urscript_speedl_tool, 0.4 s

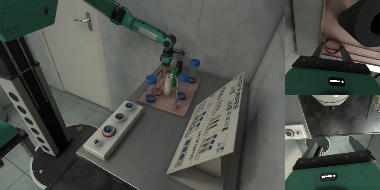R -288 363 172, 0 100 0, -38 0 -93, 110. L 159 605 1002, -1 100 0, -37 0 -93, 58. Base. Camera 1429, 0 63 78, 100 1 0

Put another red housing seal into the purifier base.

speedl(in_tool([0.000, 0.000, 0.000, 0.00, 0.00, 0.00]), a=5) # right
rq_move(0) # right
speedl(in_tool([-0.056, 0.118, -0.056, 0.00, -0.01, 0.00]), a=5) # left
rq_move(144) # left
set_base([0.000, 0.000, 0.000])
